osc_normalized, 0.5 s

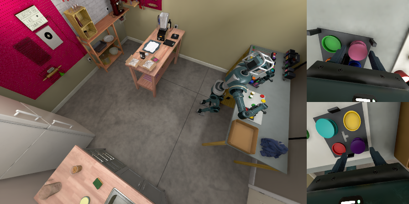R 359 -284 98, 0 0 -100, 0 -100 0, 69. L 436 319 39, 0 -1 -100, -25 -97 0, 69. Base. Camera -513 -1286 1476, -23 35 -91, 87 48 -4

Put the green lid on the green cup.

[0.000, 0.000, 0.000, 0.000, 0.000, 0.000, -0.25, 0.001, -0.092, 0.182, -0.001, 0.001, 0.028, -0.25, 0.000, 0.000, 0.000]
